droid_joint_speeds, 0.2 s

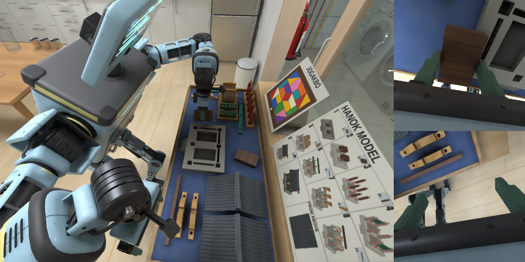R joints 148 73 -91 118 109 -107 49, 402 -363 1029, 0 0 -100, -1 -100 0, 110. L joints 122 48 -87 128 92 -93 91, 404 182 890, 0 1 -100, 19 -98 -1, 57. Torso joints 348. Base. Camera 549 -438 1506, -18 62 -76, 96 27 -1

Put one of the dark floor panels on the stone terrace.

[-0.01, 0.00, 0.00, 0.00, -0.01, 0.01, -0.01, 0.00, 0.06, -0.74, 0.00, -0.57, 0.06, -0.01, 0.08, 0.57, 0.002, 0.000, 0.000, 0.00]
